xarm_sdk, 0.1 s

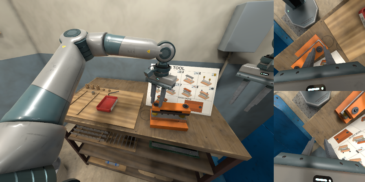R 590 -281 185, 0 0 -100, 63 77 0, 42. L 524 73 138, 0 0 -100, 33 94 0, 35. Base. Head 22 33. Camera 138 34 462, 77 31 -55, 37 -93 0
right.set_servo_cartesian([589.6, -281.4, 185.4, 180.0, 0.1, 140.6])
right.set_gripper_position(276)
left.set_servo_cartesian([524.2, 72.9, 138.3, -179.9, 0.0, 160.8])
left.set_gripper_position(236)
base.move(0.0, 0.0, 0.0)
head.move(21.5, 33.4)

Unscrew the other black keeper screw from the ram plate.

right.set_servo_cartesian([589.7, -281.5, 185.3, 180.0, 0.1, 140.6])
left.set_servo_cartesian([524.8, 72.7, 139.5, -179.9, 0.0, 160.8])
left.set_gripper_position(116)
base.move(0.0, 0.1, 0.0)
head.move(21.3, 33.5)
